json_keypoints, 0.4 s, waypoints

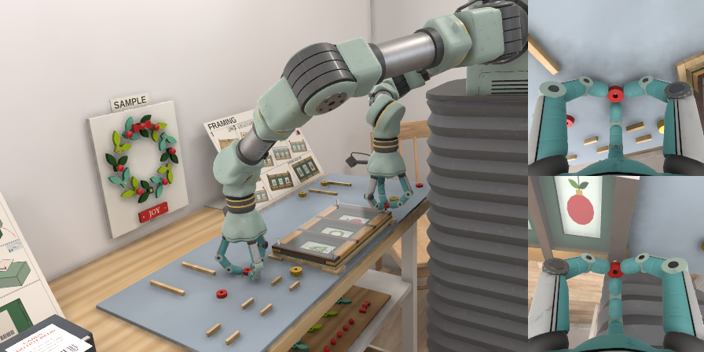R 288 133 51, 1 0 -100, -40 -92 0, 16, tips 0 -17 133, 14 7 132, -14 7 132. L 444 507 9, 0 0 -100, 1 -100 0, 25, tips 0 20 132, 17 -10 132, -18 -11 133. Base. Camera -157 1192 492, 59 -76 -28, -80 -59 -9
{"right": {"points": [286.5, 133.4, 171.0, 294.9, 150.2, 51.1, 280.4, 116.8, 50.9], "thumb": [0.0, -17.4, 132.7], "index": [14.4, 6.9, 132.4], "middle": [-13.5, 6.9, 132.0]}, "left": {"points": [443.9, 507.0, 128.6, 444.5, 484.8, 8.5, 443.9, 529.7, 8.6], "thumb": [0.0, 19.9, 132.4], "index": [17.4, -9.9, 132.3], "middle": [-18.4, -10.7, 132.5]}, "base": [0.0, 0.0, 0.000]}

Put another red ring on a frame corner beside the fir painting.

{"right": {"points": [286.6, 133.3, 171.1, 291.9, 143.3, 51.2, 283.4, 123.6, 51.1], "thumb": [0.0, -13.5, 130.7], "index": [10.1, 3.8, 129.5], "middle": [-10.0, 4.3, 129.8]}, "left": {"points": [444.1, 506.9, 128.6, 444.6, 490.2, 8.6, 444.2, 524.2, 8.6], "thumb": [0.0, 15.9, 132.4], "index": [12.5, -7.4, 132.3], "middle": [-12.4, -7.6, 132.5]}, "base": [-0.1, 0.2, 0.000]}
